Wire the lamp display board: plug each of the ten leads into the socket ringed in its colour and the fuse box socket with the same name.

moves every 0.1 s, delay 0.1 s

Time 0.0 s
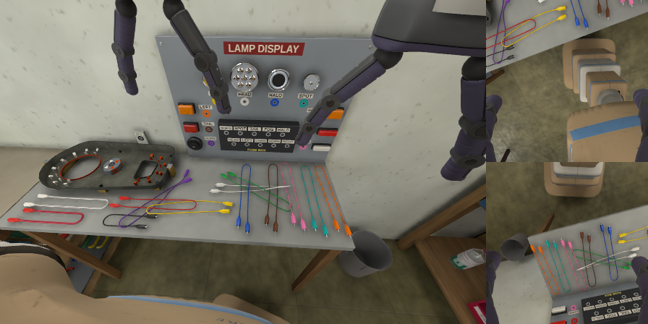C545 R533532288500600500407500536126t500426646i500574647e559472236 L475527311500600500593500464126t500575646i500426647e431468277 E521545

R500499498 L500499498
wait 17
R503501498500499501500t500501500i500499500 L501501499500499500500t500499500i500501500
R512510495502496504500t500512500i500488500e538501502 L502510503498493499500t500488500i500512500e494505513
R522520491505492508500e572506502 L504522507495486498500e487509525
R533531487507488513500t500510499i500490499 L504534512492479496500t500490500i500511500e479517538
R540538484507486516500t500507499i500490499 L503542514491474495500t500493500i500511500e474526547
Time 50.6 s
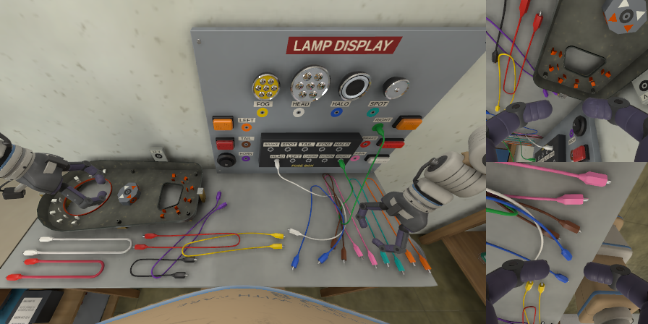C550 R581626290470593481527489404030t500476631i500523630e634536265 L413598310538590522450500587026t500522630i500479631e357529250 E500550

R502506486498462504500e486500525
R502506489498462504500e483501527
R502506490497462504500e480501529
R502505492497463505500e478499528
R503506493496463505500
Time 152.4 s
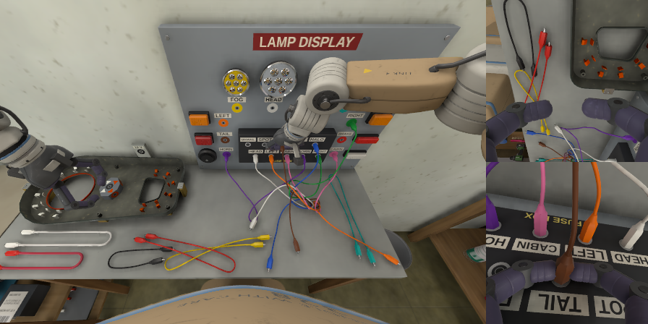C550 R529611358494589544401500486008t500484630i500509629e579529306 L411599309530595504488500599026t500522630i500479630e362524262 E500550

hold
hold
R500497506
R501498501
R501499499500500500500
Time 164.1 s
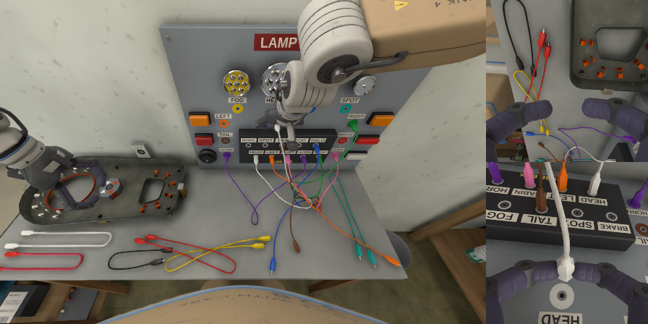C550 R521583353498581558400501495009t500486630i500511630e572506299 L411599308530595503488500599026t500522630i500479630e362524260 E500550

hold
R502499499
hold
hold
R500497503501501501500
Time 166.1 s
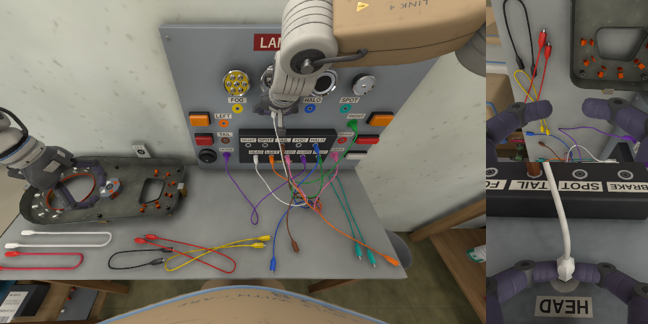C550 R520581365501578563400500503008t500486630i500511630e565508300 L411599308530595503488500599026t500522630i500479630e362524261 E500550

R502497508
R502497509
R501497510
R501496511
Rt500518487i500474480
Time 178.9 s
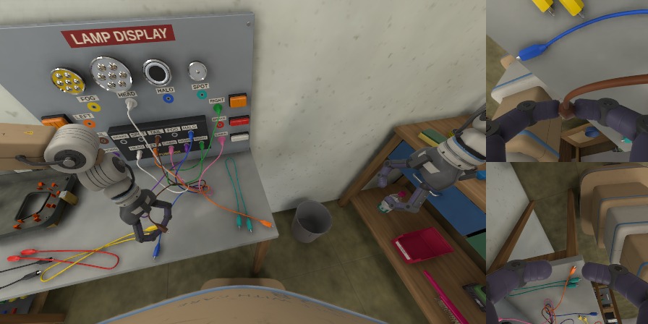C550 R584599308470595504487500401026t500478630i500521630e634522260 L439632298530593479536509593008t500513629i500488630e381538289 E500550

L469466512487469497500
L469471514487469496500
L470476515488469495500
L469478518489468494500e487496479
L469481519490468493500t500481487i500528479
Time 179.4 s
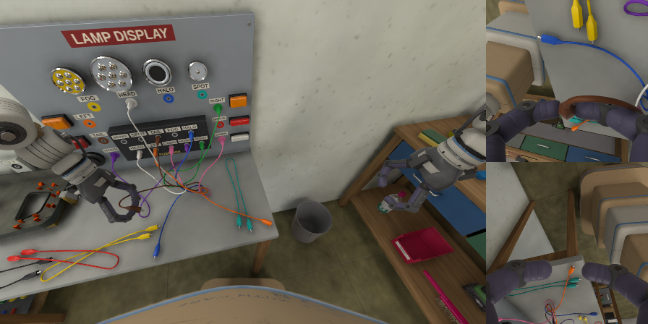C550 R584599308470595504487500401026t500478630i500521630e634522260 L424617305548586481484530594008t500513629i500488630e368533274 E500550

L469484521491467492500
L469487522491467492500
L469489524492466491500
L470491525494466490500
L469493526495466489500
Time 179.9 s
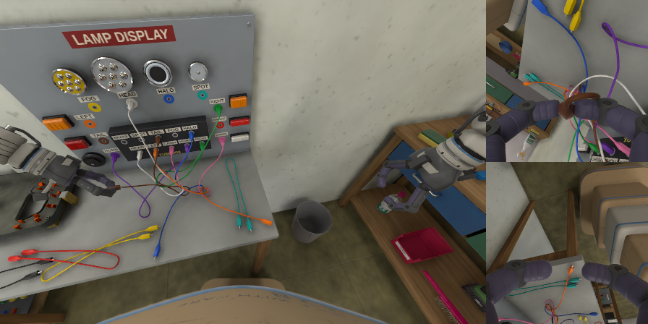C550 R584599308470595504487500401026t500478630i500521630e634522261 L408610318566575502442549565008t500513630i500488630e362535264 E500550

L470495527496466489500
L470498529497466489500
R500499499 L471500530498466489500
L472503532500466489500
L473505535501466489500
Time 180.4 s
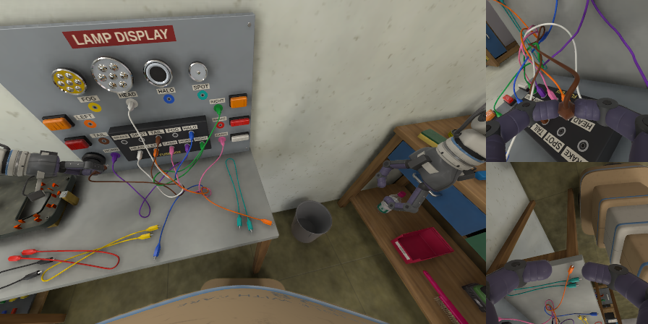C550 R584599308470595504487500401026t500478630i500521630e634522261 L393609334567563538427566520008t500513630i500488630e359540255 E500550

L475507537502468490500
L478509539502471491500
L485509536502478494500
L491507529502486496500
L497503516502493498500
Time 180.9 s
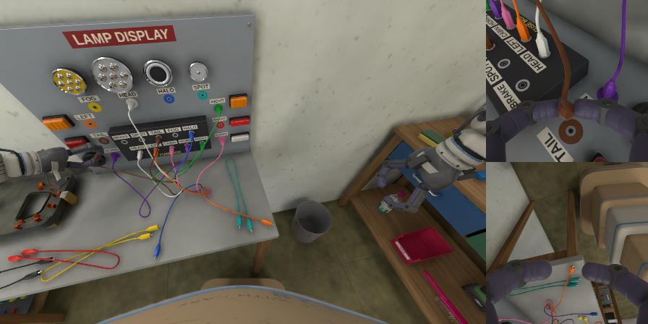C550 R584599308470595504487500401026t500478630i500521630e634522261 L381614354551553568436576488008t500512630i500488630e359547255 E500550

hold
hold
L501498499
hold
hold
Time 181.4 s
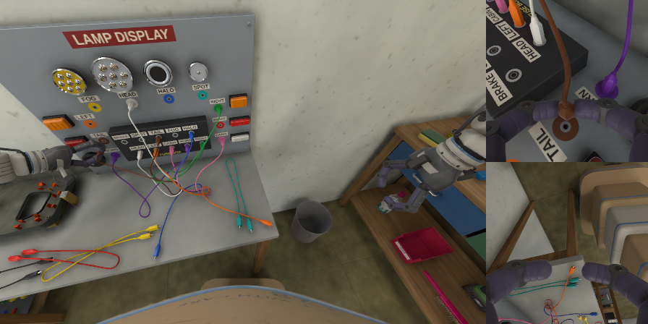C550 R584599308470595504487500401026t500478630i500521630e634522261 L380615357549552570438577486008t500512630i500488630e360549258 E500550

hold
hold
L502498498
hold
hold
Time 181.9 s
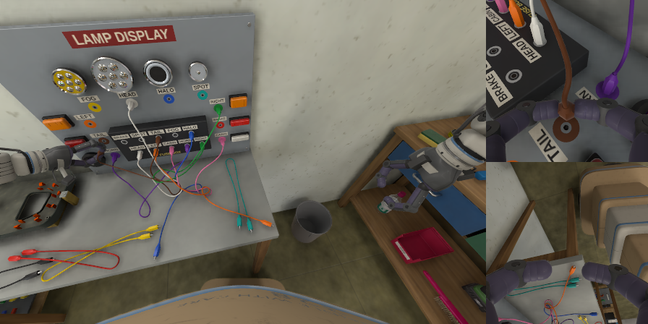C550 R584599308470595504487500401026t500478630i500521630e634522261 L381615357549552570438577487008t500512630i500488630e360549257 E500550

L501498499
hold
hold
hold
L499498502503496502500
L498497505507492503500
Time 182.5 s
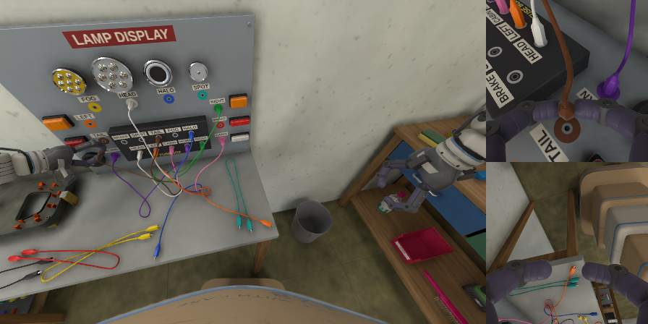C550 R584599308470595504487500401026t500478630i500521630e634522261 L381615357549552570438577486008t500512630i500488630e360549257 E500550

L498496506509490502500
L497495506509491502500
L498496506506494501500e501501503
L498498506
L499498506501499500500
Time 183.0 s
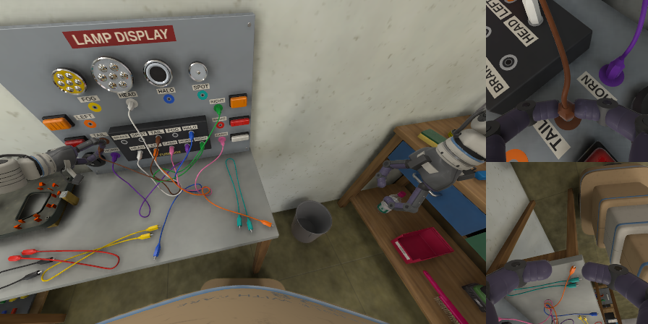C550 R584599308470595504487500401026t500478630i500521630e634522261 L379613361536544582437576487008t500512630i500488630e360550255 E500550

L499498505
L500498503
hold
L500498502
hold
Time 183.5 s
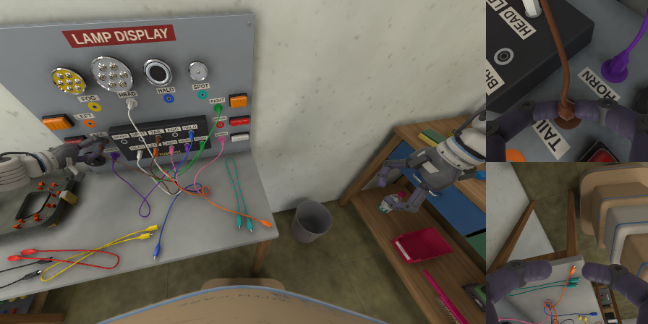C550 R584599308470595504487500401026t500478630i500521630e634522261 L379613363536544583437576487008t500512630i500488630e360550258 E500550

L499498503
L499498504
L498497506
L498497508
L498496510
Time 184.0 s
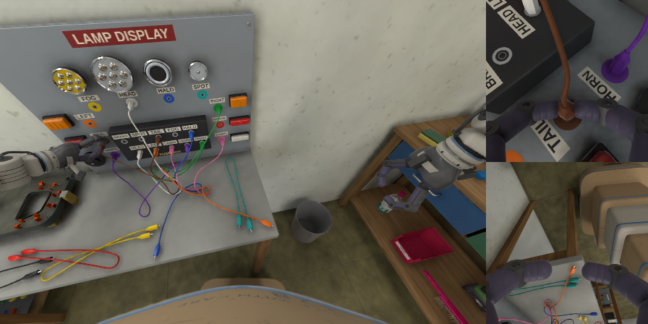C550 R584599308470595504487500401026t500478630i500521630e634522261 L379613364536544582437576487008t500512629i500488630e361550259 E500550

L497496511
L496495513
L497495513
hold
hold
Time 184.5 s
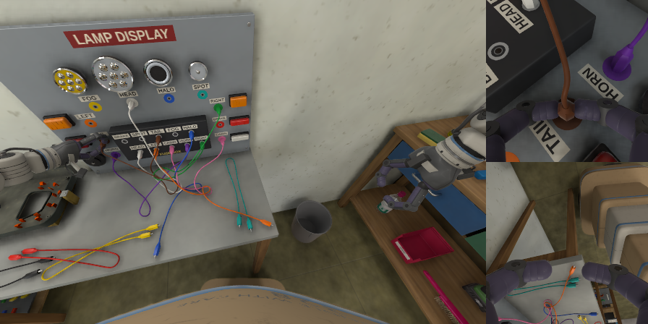C550 R584599309470595504487500401026t500478630i500521630e634522262 L378613367536544582437576487008t500513629i500487630e362551262 E500550

L497495511
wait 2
L498496506
L500497502
L501498499500500501500
L501498497
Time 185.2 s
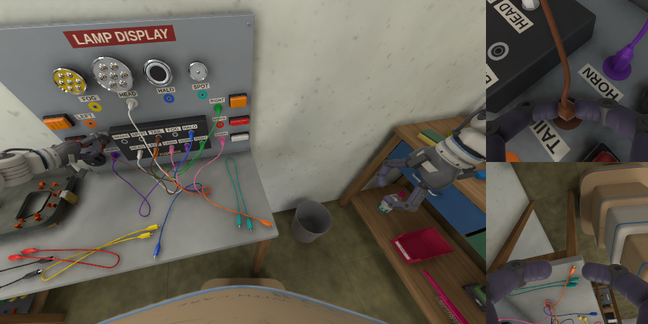C550 R584599309470595504487500401026t500478630i500521630e634522262 L378613366535544583437576487008t500513629i500488630e361551261 E500550

hold
hold
hold
hold
hold
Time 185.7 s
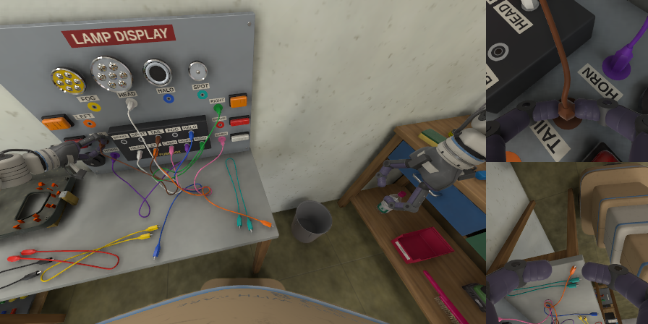C550 R584599308470595504487500401026t500478630i500521630e634522261 L379613365535544583436576487008t500513630i500488630e361550259 E500550

hold
Lt500490494i500516491
L501498499t500500499i500501500
Lt500502500i500498500
L500498500t500504500i500496500
Lt500505500i500494500
L500498499t500505500i500494500
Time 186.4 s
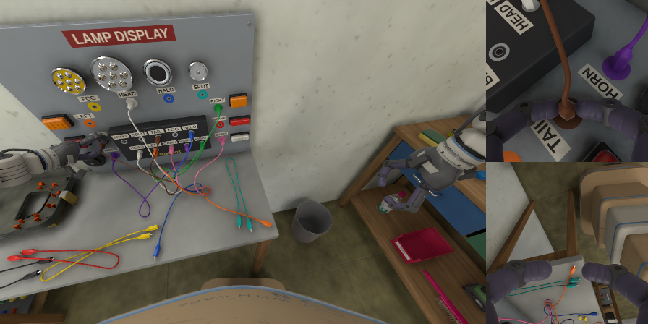C550 R584599308470595504487500401026t500478630i500521630e634522261 L378613365535544582436576487014t500516630i500485630e361550259 E500550

L498495493t500502500i500497500
L496492487
L496490480500502501500
L497490474500506503500t500503500i500497500
L503491464500514506500
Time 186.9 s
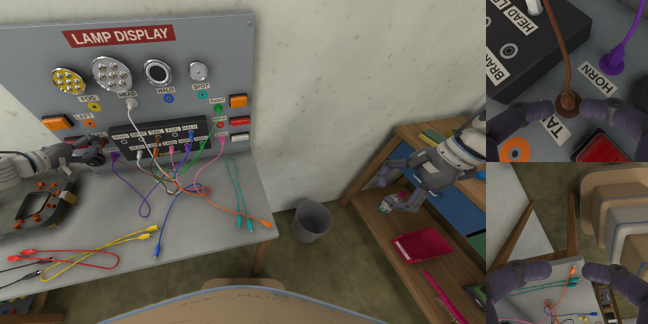C550 R584599308470595504487500401026t500478630i500521630e634522261 L377610359536545582435575488022t500519630i500481631e359548255 E500550

L511492457501522508500
L518496454501528511500
L523501457502529513500
L527505459503530514500
L531509461504530515500
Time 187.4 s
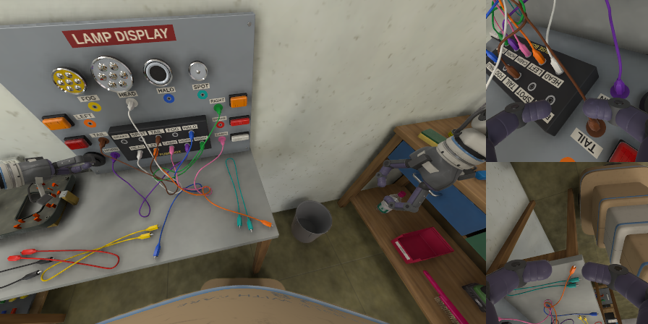C550 R584599308470595504487500401026t500478630i500521630e634522261 L385610338557552564424562518027t500522630i500478631e356543244 E500550

L533512463505530515500
L535515465506528516500
L537518466508527516500
L539522467509526517500
L539526470510523516500
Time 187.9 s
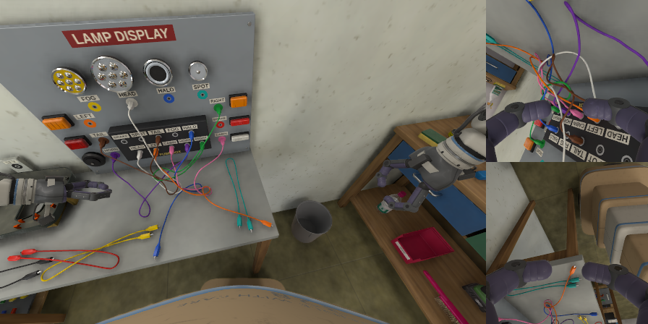C550 R584599308470595504487500401026t500478630i500521630e634522261 L402618319566564539430536561027t500522630i500478631e356541242 E500550

L539529473511521516500
L540535475512518516500
L535538479511514514500
L527537484508510510500e506514521
L517532490505505507500
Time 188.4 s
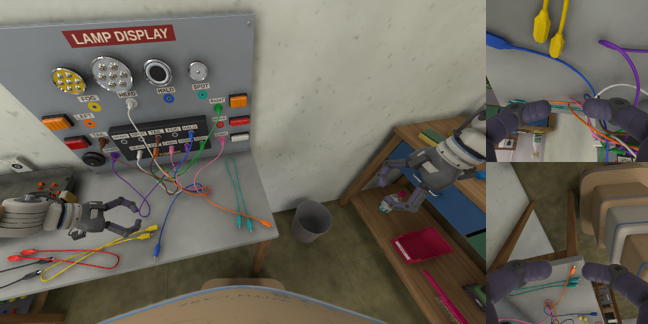C550 R584599308470595504487500401026t500478630i500521630e634522261 L421636307559574532448505585027t500522630i500478631e357546247 E500550

L507518496
L502507497501500501500
hold
hold
hold
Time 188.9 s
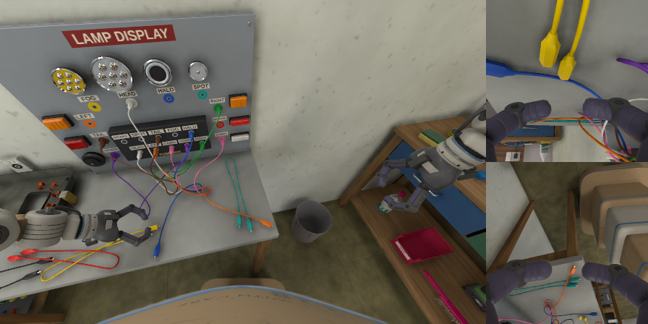C550 R584599308470595504487500401026t500478630i500521630e634522261 L424643306557575533450500587027t500522630i500478631e359550252 E500550

hold
L500499500
hold
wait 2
L504509502500501500500
L508519504
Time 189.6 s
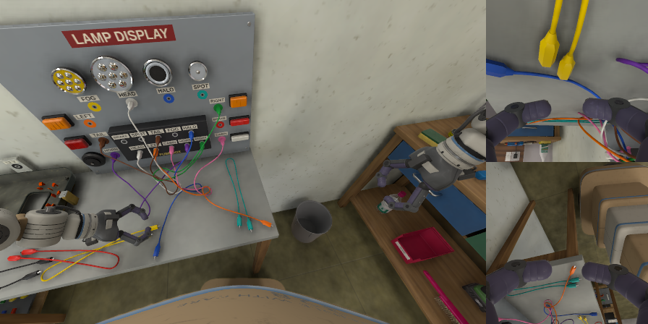C550 R584599308470595504487500401026t500478630i500521630e634522261 L424643306557575533450500587027t500522630i500478631e359550252 E500550

L507524503
L501521500
L495514496
L491506493t500493500i500505500
L494502495
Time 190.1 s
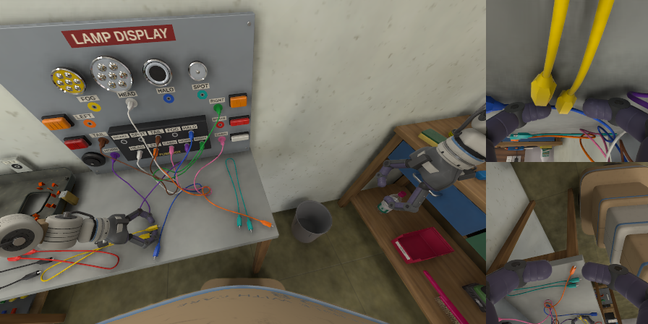C550 R584599308470595504487500401026t500478630i500521630e634522261 L425653306557575532451500587027t500522630i500478631e362556257 E500550

L497503498i500505500
Li500505500
Lt500499500i500505500
Lt500498500i500505500
Lt500500499i500504498
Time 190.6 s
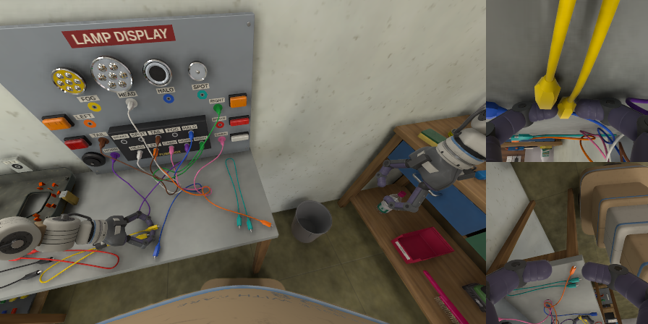C550 R584599308470595504487500401026t500478630i500521630e634522261 L423654306557575532451500587014t500515629i500485630e361556257 E500550

Lt500492495i500515492
Lt500486491i500523484
Lt500483489i500526481
Lt500483490
L500498498i500526482
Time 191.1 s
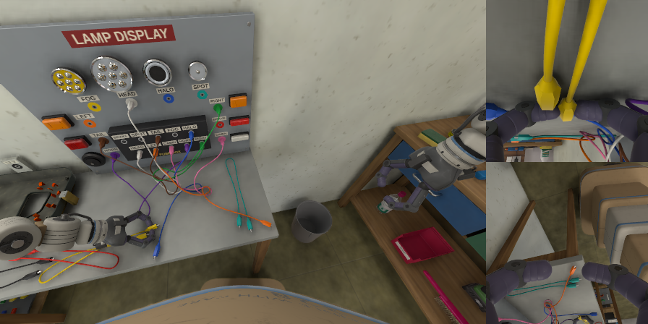C550 R584599308470595504487500401026t500478630i500521630e634522261 L423654306557575532451500587009t500513628i500487629e362556257 E500550

L502487498499499500500i500526482
L506474499498498501500
L515461503495493503500t500486492i500523486
L524456506491488505500t500490495i500518490
L531457510489483505500t500492496i500514492
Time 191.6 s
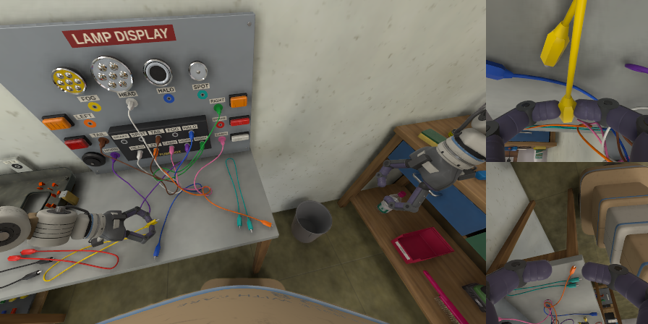C550 R584599308470595504487500401026t500478630i500521630e634522261 L428643307553579532445503583009t500513629i500488630e360552255 E500550

L532462515489480505500t500490494i500517490e513490537
L531466522490476503500t500488492i500519487e520489548
L527469528492473502500t500486491i500522485
L522473531495472502500t500484489i500524482
L517475533498472501500t500483488i500526480
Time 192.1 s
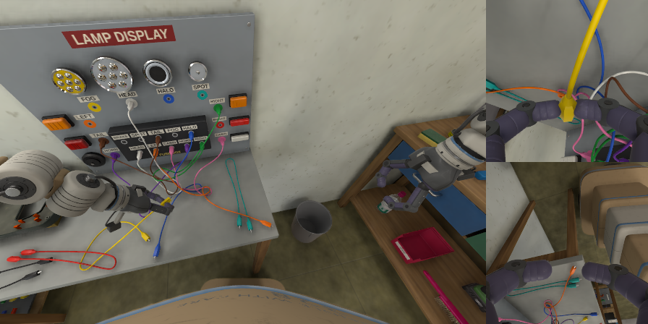C550 R584599308470595504487500401026t500478630i500521630e634522261 L441626317534587536416511554009t500513629i500488630e367546272 E500550

L512478533500474501500
L508481533502476501500
L504485531503479501500
L500487529504480502500t500484489i500525482
L498488528504482502500t500486491i500522485
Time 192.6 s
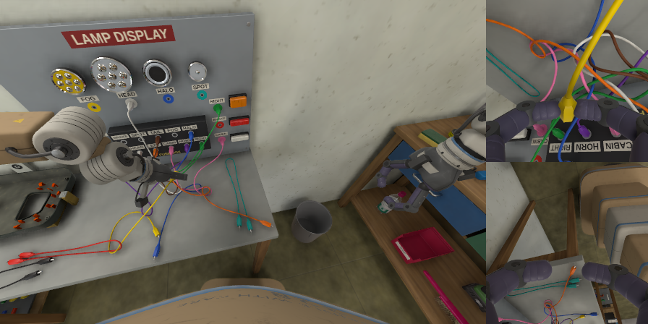C550 R584599308470595504487500401026t500478630i500521630e634522261 L445617334515586548402509516009t500513629i500488630e383540290 E500550

L497489528505483503500t500489493i500518489
L495491529505485503500i500517489e526492515
L494492530505486504500t500492495i500514492
L493494529505488504500i500513492
L492495529505489504500i500514492
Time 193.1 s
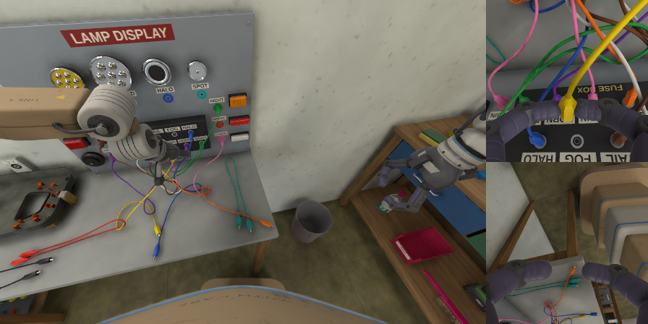C550 R584599308470595504487500401026t500478630i500521630e634522260 L443612350496583556401503489009t500513629i500488630e396535299 E500550

L492498524504492503500t500490494i500517490
L494500517t500488492i500519487
L496500509501498501500t500488493i500519488
Lt500492495i500513492
L499499499501500500500i500513493
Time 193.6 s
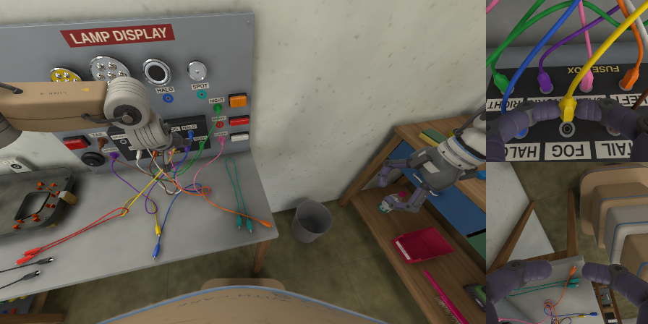C550 R584599308470595504487500401026t500478630i500521630e634522260 L440612360487580559402500479009t500513629i500488630e402536301 E500550

Lt500492496
hold
hold
hold
L499499498
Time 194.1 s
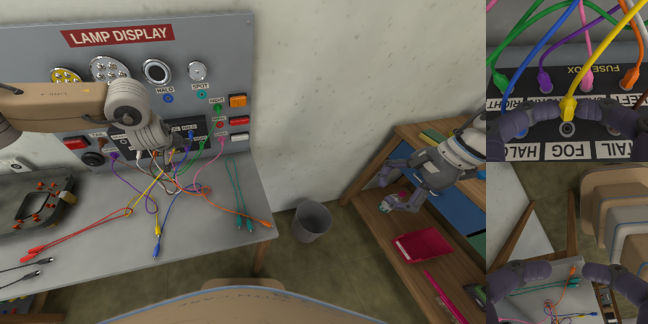C550 R584599308470595504487500401026t500478630i500521630e634522260 L440612360488580559402500479009t500514629i500488630e402536301 E500550

L499499497
hold
hold
hold
hold
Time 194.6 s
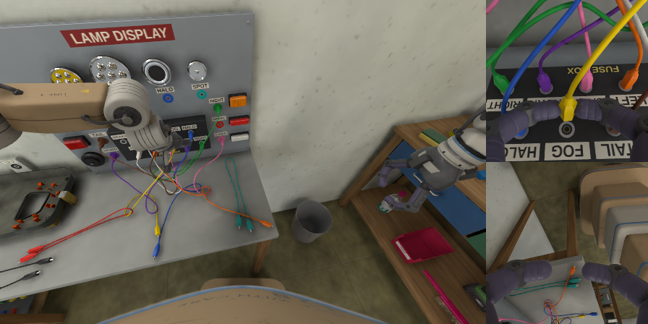C550 R584599308470595504487500401026t500478630i500521630e634522260 L440612360488580559402500479009t500514629i500488630e402536301 E500550

hold
hold
hold
hold
L499498500499499500500
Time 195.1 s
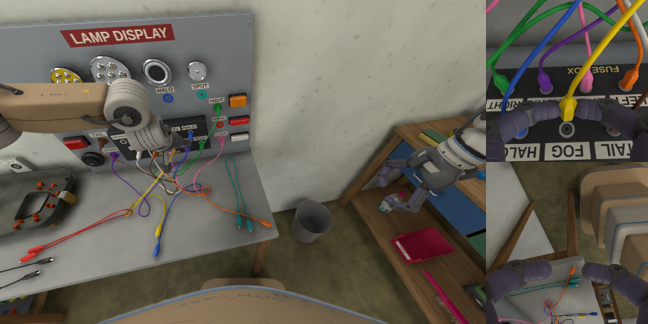C550 R584599308470595504487500401026t500478630i500521630e634522260 L440612360488580559402500479009t500514629i500488630e402536301 E500550

L499495505496496499500
L499492511494493498500
L498492512495494498500
L498495509
L497497507
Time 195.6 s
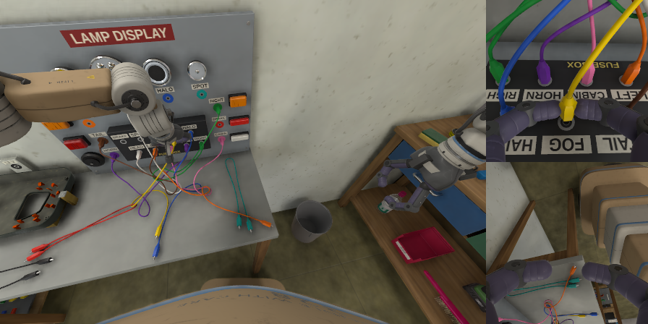C550 R584599308470595504487500401026t500478630i500521630e634522260 L440610364485584553404500472009t500514629i500488630e406535302 E500550

L497498505500499500500
hold
L499499501
hold
L498499501t500491494i500514492
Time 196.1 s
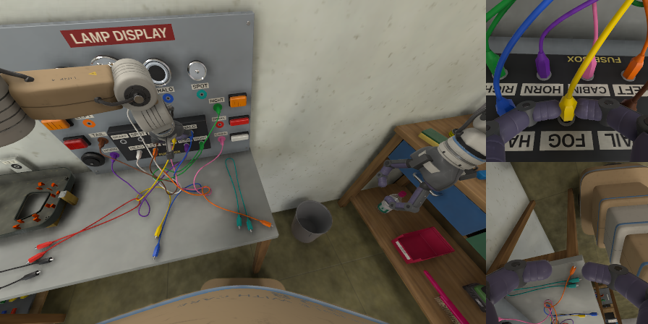C550 R584599308470595504487500401026t500478630i500521630e634522260 L439610366484584552404500471009t500514629i500488630e407534303 E500550

L498499502t500489493i500516490
L498498503t500487492i500519488
L498498505t500486490i500522485
L497497507t500484489i500524483
L496497508t500483488i500526481
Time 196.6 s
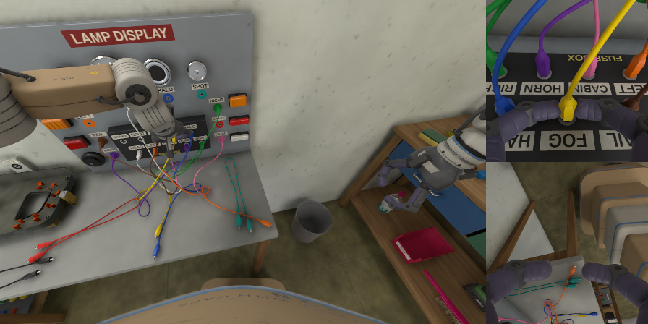C550 R583599308470595504487500401026t500478630i500521630e634522261 L439610368484584552404500471009t500513629i500488630e408535303 E500550

L496496510501500500500
L496496511
L496495511i500526481
L496495511
hold
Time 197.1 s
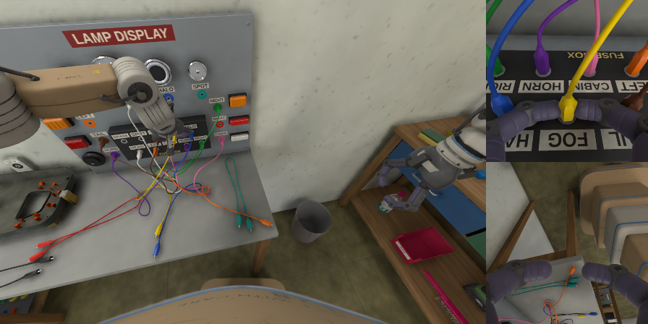C550 R583599309470595504487500401026t500478630i500521630e633522262 L439610370485584551404499472009t500513629i500488629e408535305 E500550

hold
L497496506
L498498501500500500500
L499498498
L499499496
hold
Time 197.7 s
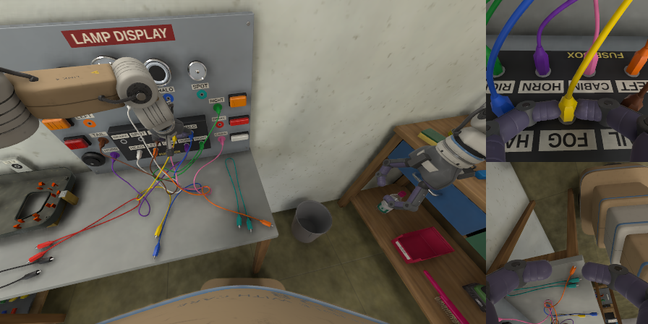C550 R583599308470595504487500401026t500478630i500521630e633522261 L439610369485584552404499473009t500513629i500488629e408535304 E500550

hold
L499499498t500487492i500521486
L499499499t500495497i500508496
Lt500501500i500499500
Lt500503500i500497500
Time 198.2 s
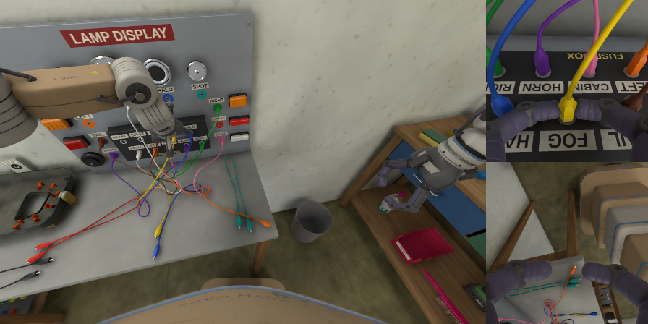C550 R584599308470595504487500401026t500478630i500521630e634522260 L439610368485584552404499473009t500513629i500488630e408535303 E500550

Lt500504500i500496500
L499498499
L500493496t500502500
L502487492i500498500e501489499
L504484488500502499500t500501501e499483499
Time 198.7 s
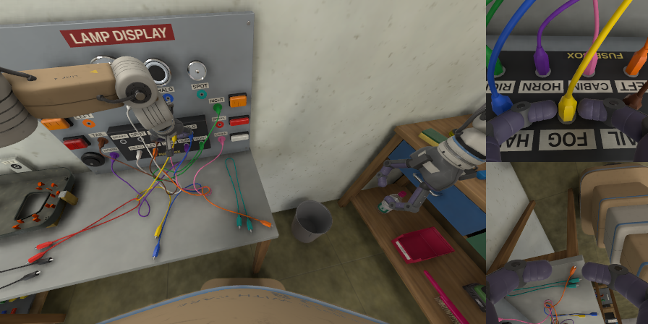C550 R584599308470595504487500401026t500478630i500521630e634522260 L439610368485584551404499472018t500518629i500483630e408534303 E500550

L508484484499506499500t500503501i500496500e494482496
L515484479499512497500t500503501i500497501e490486496
L523486475499517496500
L531488471499523495500
L535492469499528495500
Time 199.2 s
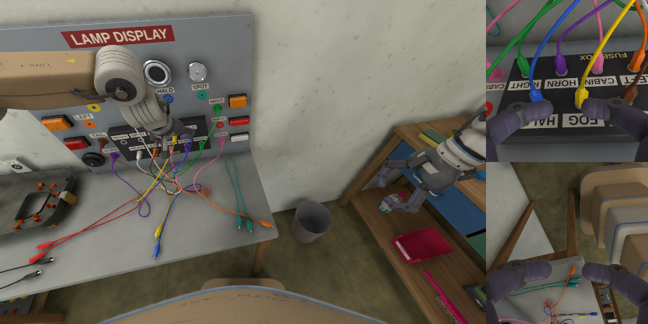C550 R583599308470595504487500401026t500478630i500521630e634522260 L446603360495585553401503487025t500521630i500480631e403527301 E500550

L538495468499531495500
L539498469499532495500
L541502468498534495500
L540504470498534496500e496508499
L539507471499534496500
